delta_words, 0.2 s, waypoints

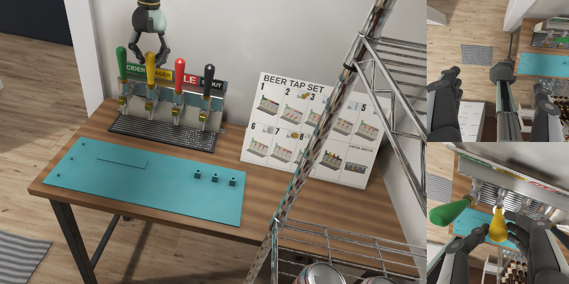R -141 394 796, -1 100 -2, 97 1 23, 27, tips 0 -23 146, 23 20 147, 0 22 147, -23 22 147. L -573 128 760, 0 100 0, 98 0 -17, 126, tips 0 76 145, 23 -74 147, 0 -74 147, -23 -74 147. Base. Camera 671, 8 66 75, 99 -12 0

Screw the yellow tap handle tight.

R left 1 cw 6 close 14t500503498i500498500m500497499r500497500 L right 0 B500500500
